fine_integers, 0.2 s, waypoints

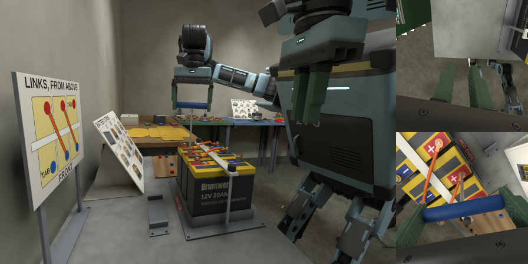R 503 -183 318, 0 0 -100, 85 -53 0, 99. L 470 176 333, -1 0 -100, -34 -94 1, 20. Base. Camera 751 364 352, -44 -88 -19, -90 44 5
50343,-18255,31822,27465,15228,-90,9910,47008,17635,33325,30888,-5463,-90,1979,0,0,0

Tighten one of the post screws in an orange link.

50333,-18259,31822,27030,15991,-78,8914,47096,17559,33351,30897,-5399,-84,1979,38,48,4
